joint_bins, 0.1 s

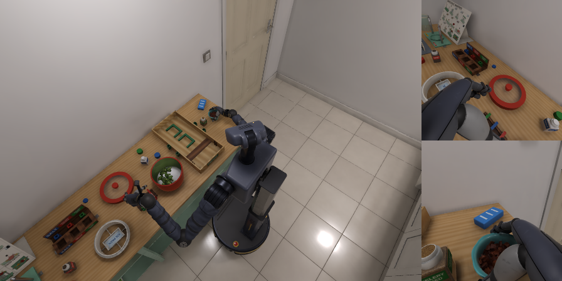R joints 9 22 13 86 35 -42 33, 621 -405 43, 51 44 -73, 76 -64 14, 90, tips 17 -8 124, 23 99 125, 2 95 127, -16 91 123, -33 91 108. L joints 8 44 31 123 44 -94 77, 488 452 293, 55 -46 -70, -52 -84 14, 96, tips 15 12 123, 21 -106 124, 4 -106 125, -13 -107 122, -28 -104 102. Torso joints 800. Base. Camera -187 502 1501, 38 -40 -84, -78 -63 -5

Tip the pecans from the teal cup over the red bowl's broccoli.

128 128 128 128 128 128 128 187 127 131 128 128 127 128 128 127 128 128 125 128 128 124 128 128 128 128 128 128 128 128 255 128 128 128 128 128 128 128 128 128 128 128 128 128 128 128 128 128 128 128
